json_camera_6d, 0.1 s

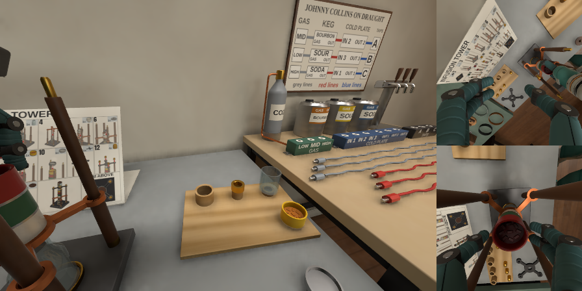R -267 37 158, 1 92 40, 23 39 -89, 67, tips 0 -43 145, 12 42 147, -12 42 147. L -402 -218 185, -1 92 39, 78 25 -57, 51, tips 0 35 146, 12 -34 147, -12 -33 147. Base. Head -15 23. Camera 1072, 0 -92 -39
{"right": {"position": [-0.267, 0.037, 0.158], "rotation": [0.973, -0.098, 0.209, 0.231, 0.387, -0.893], "gripper": 0.067, "thumb": [0.000, -0.043, 0.145], "index": [0.012, 0.042, 0.147], "middle": [-0.012, 0.042, 0.147]}, "left": {"position": [-0.402, -0.218, 0.185], "rotation": [0.622, -0.295, 0.725, 0.783, 0.249, -0.570], "gripper": 0.051, "thumb": [0.000, 0.035, 0.146], "index": [0.012, -0.034, 0.147], "middle": [-0.012, -0.033, 0.147]}, "base": [0.000, 0.000, 0.000], "head": [-0.266, 0.401]}

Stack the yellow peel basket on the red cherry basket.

{"right": {"position": [-0.267, 0.028, 0.154], "rotation": [0.973, -0.098, 0.209, 0.231, 0.387, -0.892], "gripper": 0.068, "thumb": [0.000, -0.043, 0.145], "index": [0.012, 0.042, 0.147], "middle": [-0.012, 0.043, 0.147]}, "left": {"position": [-0.402, -0.218, 0.185], "rotation": [0.622, -0.295, 0.725, 0.783, 0.249, -0.570], "gripper": 0.052, "thumb": [0.000, 0.035, 0.146], "index": [0.012, -0.033, 0.147], "middle": [-0.012, -0.034, 0.147]}, "base": [0.000, 0.000, 0.000], "head": [-0.265, 0.401]}
